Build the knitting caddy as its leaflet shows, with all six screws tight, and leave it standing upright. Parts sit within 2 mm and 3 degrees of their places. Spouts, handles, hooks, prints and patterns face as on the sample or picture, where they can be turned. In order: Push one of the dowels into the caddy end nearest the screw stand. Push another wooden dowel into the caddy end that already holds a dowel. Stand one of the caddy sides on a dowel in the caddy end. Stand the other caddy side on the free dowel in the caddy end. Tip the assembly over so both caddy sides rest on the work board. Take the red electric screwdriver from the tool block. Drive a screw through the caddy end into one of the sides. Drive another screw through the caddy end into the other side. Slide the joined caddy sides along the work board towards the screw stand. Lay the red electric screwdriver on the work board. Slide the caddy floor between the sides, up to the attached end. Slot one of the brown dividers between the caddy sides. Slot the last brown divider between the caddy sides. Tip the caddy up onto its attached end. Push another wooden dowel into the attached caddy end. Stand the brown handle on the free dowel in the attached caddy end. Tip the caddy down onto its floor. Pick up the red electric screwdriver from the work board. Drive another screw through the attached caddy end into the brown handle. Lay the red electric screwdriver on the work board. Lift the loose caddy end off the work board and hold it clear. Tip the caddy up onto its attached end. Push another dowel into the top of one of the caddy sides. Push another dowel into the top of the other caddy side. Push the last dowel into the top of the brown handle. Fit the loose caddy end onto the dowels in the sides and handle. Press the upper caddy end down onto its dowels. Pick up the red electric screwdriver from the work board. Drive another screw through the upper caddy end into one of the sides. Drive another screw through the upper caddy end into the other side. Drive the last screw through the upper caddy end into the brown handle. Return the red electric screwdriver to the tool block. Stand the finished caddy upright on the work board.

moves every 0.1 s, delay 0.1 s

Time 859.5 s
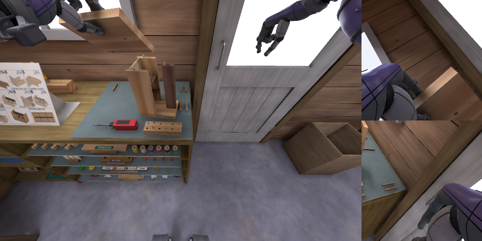C549 R576545373500600500451500587006t515531625i515562625m506544575r490540566e598528287 L451520344520565574483576438012t514467625i523440625m504441625r489457556e378530250 E501549

R495500482500499500500 L505505506505498500500
R492500468500498500500 L510511510509498499500
R488499457500498500500 L513514513513497499500
R486499449500497500500 L515518515516496499500
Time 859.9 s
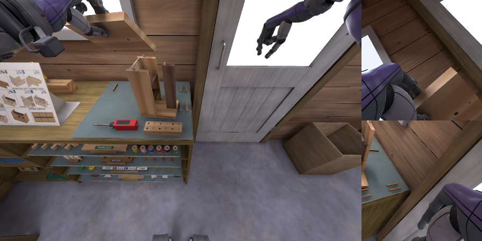C549 R573545363500600500449500586006t515531625i515562625m506544575r490540566e607532279 L453523348519557580485582445012t514467625i522440625m504441625r489457556e380534255 E501549

R485499447499497501500 L516518515517495499500
R485500446499497501500e524501466 L517519514518495499500
R485500446499497501500 L517518513518495499500
R485499447499497500500 L517519514518495498500e522532523
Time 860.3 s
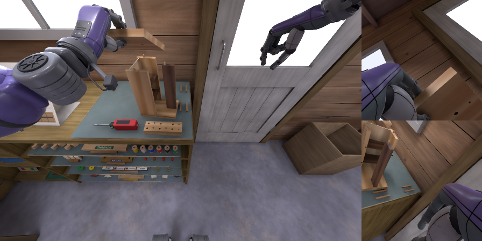C549 R567545340500600501446500584006t515531625i515562625m506544575r490540566e617533264 L460531354513535593490593466012t514467625i522440625m504441625r489457556e386547266 E501549

R486499453499497500500 L517518514518495498500
R489500464 L517519515518495499500
R493500476499499501500 L517519516518495499500
R497499488499499501500 L516517516517495499500
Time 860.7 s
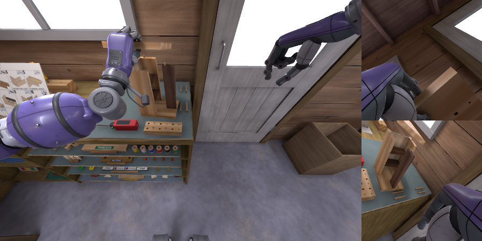C549 R562545323501600501443500582006t515531625i515562625m506544575r490540566e622532255 L467539361507510599494599490012t514467625i522440625m504441625r489457556e398562275 E501549

L515516514515496499500
R500500500 L511511510511497500500
L507507506508498500500
L503503503
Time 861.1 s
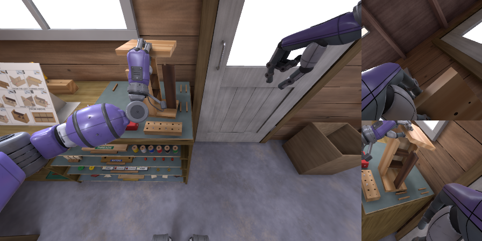C549 R562545321500600500443500582006t515531625i515562625m506544575r490540566e622532255 L472544367502491600495599509012t514467625i522440625m504441625r489457556e408569279 E501549

hold
hold
hold
L500502500e500498502
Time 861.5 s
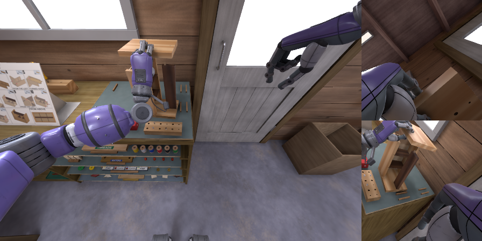C549 R562545321500600500443500582006t515531625i515562625m506544575r490540566e622532255 L473545367501489599495599511012t514467625i522440625m504441625r489457556e409569280 E501549

L501507500
L501512500501500501500
L501516500
L500516500t502464482
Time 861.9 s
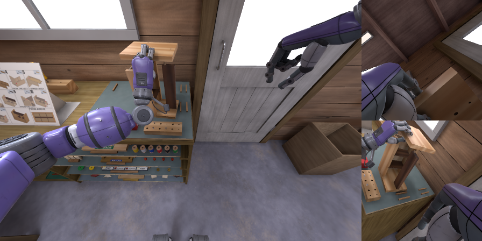C549 R562545321500600500443500582006t515531625i515562625m506544575r490540566e622532255 L473549367501489599494599512012t514467625i522440625m504441625r489457556e409570280 E501549

L500513500501500500500
L500508500
L500505500
hold
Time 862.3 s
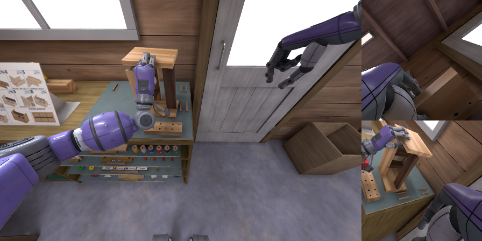C549 R562545321500600500443500582006t515531625i515562625m506544575r490540566e622532255 L473554367501488599494599512012t513467624i522440625m504441625r489457556e410572279 E501549

hold
hold
L500500500501500499500
hold
L500501500501500499500
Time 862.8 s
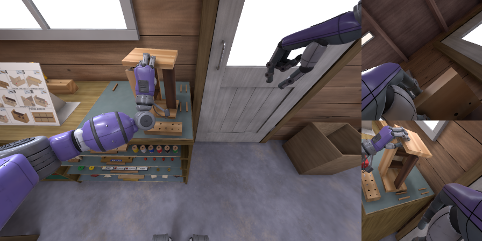C549 R562545321500600500443500582006t515531625i515562625m506544575r490540566e622532255 L473554367501487599495599513012t513467624i522440625m504441625r489457556e411573279 E501549

hold
hold
hold
L501499499
hold
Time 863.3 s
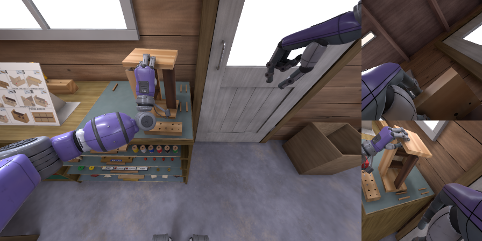C549 R562545321500600500443500582006t515531625i515562625m506544575r490540566e622532255 L473554367501487599496599513012t513467624i522440625m504441625r489457556e411573279 E501549

hold
hold
L500500501
L499500501
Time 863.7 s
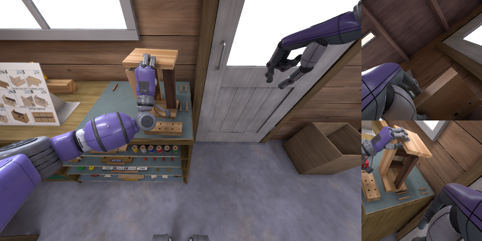C549 R562545321500600500443500582006t515531625i515562625m506544575r490540566e622532255 L473554367501487599496599513012t513467624i522440625m504441625r489457556e411573279 E501549

hold
hold
L500499500
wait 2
L501500500
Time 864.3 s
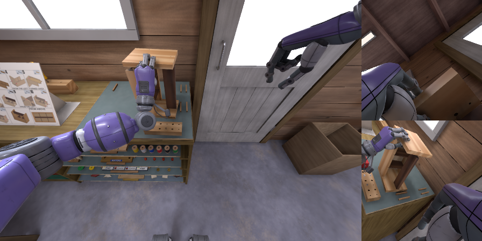C549 R562545321500600500443500582006t515531625i515562625m506544575r490540566e622532255 L473554367501487599496599513012t513467624i522440625m504441625r489457556e411573279 E501549

L501501500
L500503499
L500505499
L500504500
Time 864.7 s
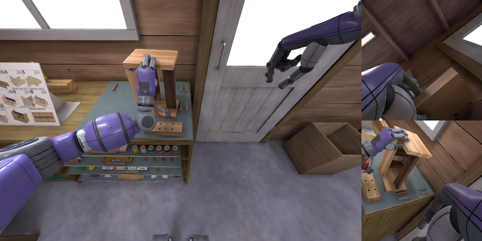C549 R562545321500600500443500582006t515531625i515562625m506544575r490540566e622532255 L473556367501487599496599513012t513467624i522440625m504441625r489457556e412574279 E501549

L500503500
L500501500
hold
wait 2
L500501500499500500500t501481494i499509497m501511495
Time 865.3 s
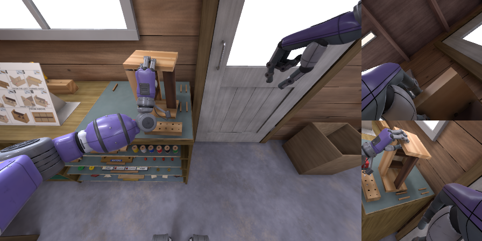C549 R562545321500600500443500582006t515531625i515562625m506544575r490540566e622532255 L473556367501487599496599513012t513467624i522440625m504440625r489457556e412574279 E501549

Lt500501500i500501500m500501500
Li500499500m500499500
Lt500501500i500498500m500499500
Lt500501500i500498500m500498500
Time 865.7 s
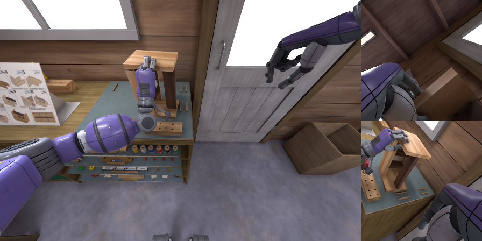C549 R562545321500600500443500582006t515531625i515562625m506544575r490540566e622532255 L473556367501488599496599512016t513469625i522438625m504438626r489457556e412574279 E501549

Lt500502500i500498500m500498500
Lt501509500i501491500m500491500r500502504
Lt501510500i501489500m501489499r500501505
Li501492500m502492500r500501505
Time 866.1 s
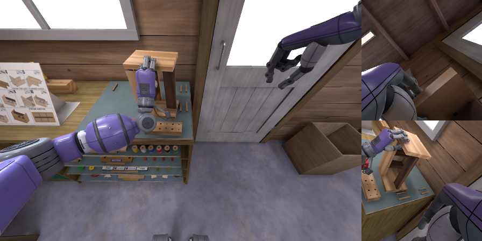C549 R562545321500600500443500582006t515531625i515562625m506544575r490540566e622532255 L473557367501488599496599512026t514474625i522432625m504433626r489458558e412574279 E501549

Lt501503500i501498500m502497500r500501505
Lr501501505
Lr501501504
hold
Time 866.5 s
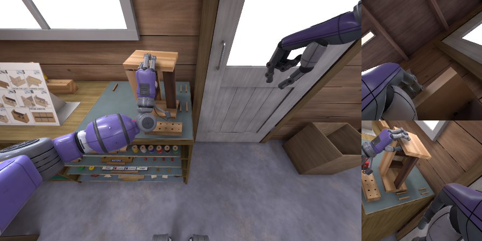C549 R562545321500600500443500582006t515531625i515562625m506544575r490540566e622532255 L473557367501488599496599512037t515479625i523427625m506427625r490459564e412574279 E501549

hold
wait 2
L500500498
L500500495
L500501488e494499497
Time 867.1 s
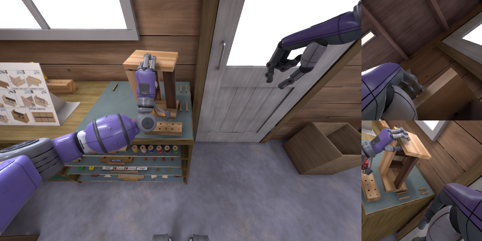C549 R562545321500600500443500582006t515531625i515562625m506544575r490540566e622532255 L473557366501488599496599512036t515479625i523427625m506427625r490460566e411574279 E501549

L500503480
L497503475
L492502473
L483498476
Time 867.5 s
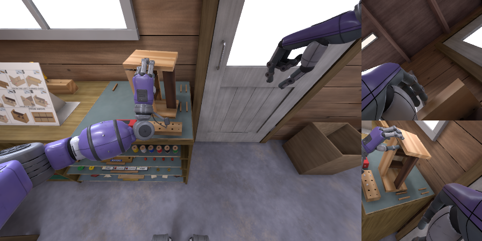C549 R562545321500600500443500582006t515531625i515562625m506544575r490540566e622532255 L472557356501488599496599512036t515479625i523427625m506427625r490460566e406574274 E501549

L470494484
L459490490e469479480
L452489494e467474478
L448487496e469473475
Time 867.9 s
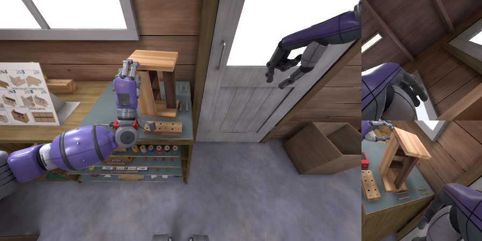C549 R562545321500600500443500582006t515531625i515562625m506544575r490540566e622532255 L456554351501488599496599512036t515479625i523427625m506427625r490460566e394567265 E501549

L447487497e472473474
L448487497
L452488497
L460489497
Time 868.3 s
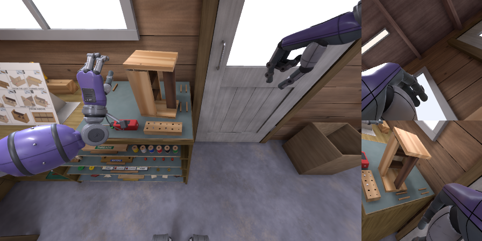C549 R562545321500600500443500582006t515531625i515562625m506544575r490540566e622532255 L433548350502488599496599512036t515479625i523427625m506427625r490460566e383555254 E501549

L473493498
L484496499
L493498500
hold
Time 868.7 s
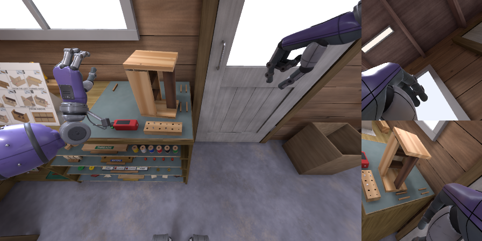C549 R562545321500600500443500582006t515531625i515562625m506544575r490540566e622532255 L425546349502488599496599512036t515479625i523427625m506427625r490460566e380552249 E501549

hold
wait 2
L499499500500500499500
L496497501500499496500
L493494501500498494500e499495502
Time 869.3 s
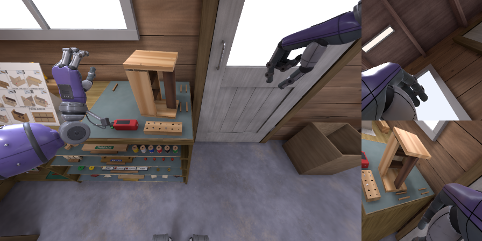C549 R562545321500600500443500582006t515531625i515562625m506544575r490540566e622532255 L425546349500488599498599512036t515479625i523427625m506427625r490460566e380552250 E501549

L491493501499498492500e499493502
L487491501499497490500e498492501
L484491500498496487500e498492500
L482491500497495485500e498491500
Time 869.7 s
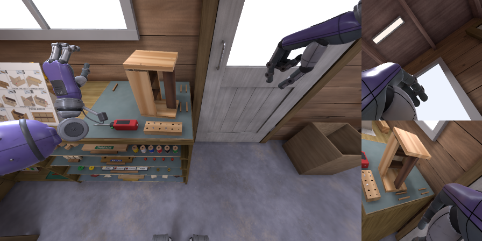C549 R562545321500600500443500582006t515531625i515562625m506544575r490540566e622532255 L419542349495490599513599511036t515479625i523427625m506427625r490460566e380548250 E501549

L479491499497493483500e497489499
L476494498496492482500e498489500
L475497496495491481500e498488500
L473500494493489480500e497486498
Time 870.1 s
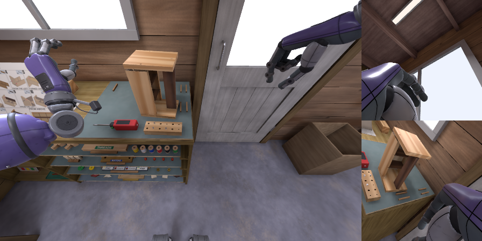C549 R562545321500600500443500582006t515531625i515562625m506544575r490540566e622532255 L409540348482499598538592508036t515479625i523427625m506427625r490460566e379543250 E501549

L474504492492488480500e498487499
L475508490490487480500e499489499
L480512491487486481500e500491502
L488515494483487484500e501491506
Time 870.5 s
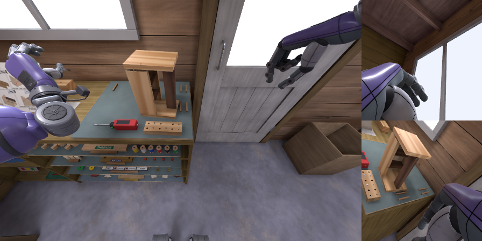C549 R562545321500600500443500582006t515531625i515562625m506544575r490540566e622532255 L397544344467520592562578505036t515479625i523427625m506427625r490460566e378538250 E501549

L498516500477489489500e504491513
L508516507470493494500
L517514514464499499500
R500501500 L523514516461506503500
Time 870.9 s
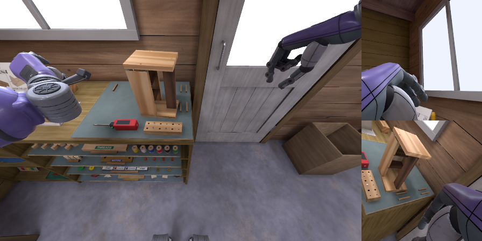C549 R562545321500600500443500582006t515531625i515562625m506544575r490540566e622532255 L400552346461559571570569481036t515479625i523427625m506427625r490460566e380535257 E501549

L524511514461511504500e508495518
L524509510462516504500e507497514
L524506505465521503500e505496509
L525503501469524501500e503495506
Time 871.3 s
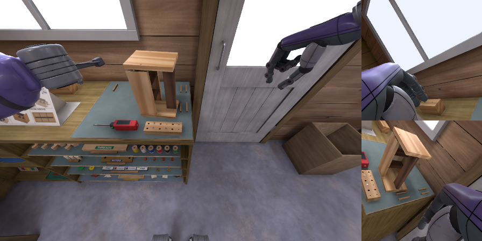C549 R562545321500600500443500582006t515531625i515562625m506544575r490540566e622532255 L411557349469588537556548432036t515479625i523427625m506427625r490460566e383533263 E501549

L525498498473527500500e502496504
L527494495476530499500e501496502
L528488493480532498500e501495501
L527484490485532497500e499495498
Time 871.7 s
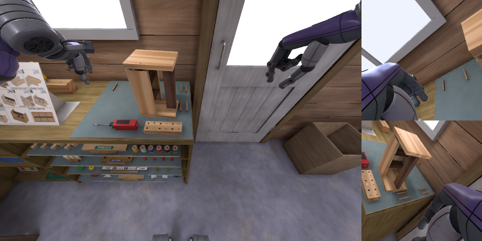C549 R562545321500600500443500582006t515531625i515562625m506544575r490540566e622532255 L422555347481597515520518404036t515479625i523427625m506427625r490460566e384531264 E501549

L526482486489532497500
L523480483492530496500
L520479480494527496500
L516482477495523496500
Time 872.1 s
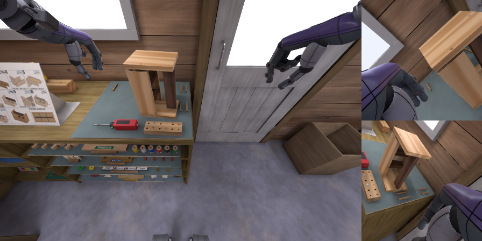C549 R562545321500600500443500582006t515531625i515562625m506544575r490540566e622532255 L433546340491599508477506403036t515479625i524427625m506427625r490460566e383529263 E501549

L512484474495520496500
L509486473495517496500
L506489475496514497500
L504490477496512498500
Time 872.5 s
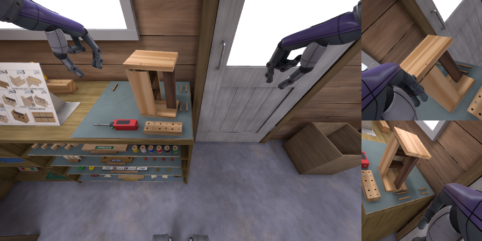C549 R562545321500600500443500582006t515531625i515562625m506544575r490540566e622532255 L438540329498600504453502412036t515479625i524427625m506427625r490460566e381528259 E501549

L503493481497509498500
L502495485498507499500
L502497489498505499500
L501498494
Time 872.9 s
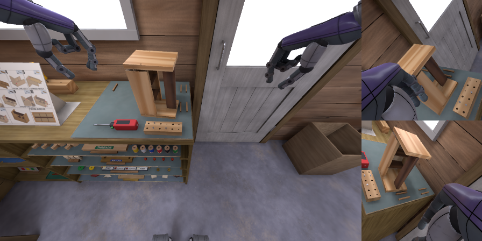C549 R562545321500600500443500582006t515531625i515562625m506544575r490540566e622532255 L439538322500600501443500418036t515479625i524427625m506427625r490460566e380527256 E501549

hold
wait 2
Rt500498500i500503501m500500501
Rt500488502i500514503m499499512r500499506
Rt500473502i502528502m498514535r499503528
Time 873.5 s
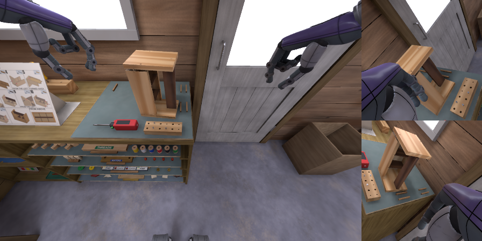C549 R562545321500600500443500582008t515531625i515564626m506544575r490540566e622532255 L439537321500600500443500418036t515479625i523427625m506427625r490460566e380527256 E501549

Rt500464499i505535499m497545547r497531552
Rt500468496i505529496m498554536r497559548
Ri504517496m500545516r499558527
Rm500526502r500539504
